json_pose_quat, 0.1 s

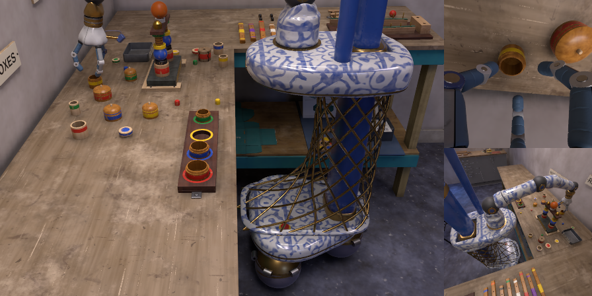R 750 34 913, 18 5 -98, 34 93 11, 61, tips 0 -38 147, 33 19 146, -33 19 147. Base. Camera 271 1449 1517, 3 -83 -55, -100 -2 -2
{"arm": {"position": [0.750, 0.034, 0.913], "rotation": [0.085, 0.179, 0.979, 0.040], "gripper": 0.061, "thumb": [0.000, -0.038, 0.147], "index": [0.033, 0.019, 0.146], "middle": [-0.033, 0.019, 0.147]}, "base": [0.000, 0.000, 0.000]}

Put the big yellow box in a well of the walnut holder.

{"arm": {"position": [0.756, 0.027, 0.905], "rotation": [0.090, 0.178, 0.979, 0.039], "index": [0.033, 0.019, 0.147], "middle": [-0.033, 0.020, 0.147]}}
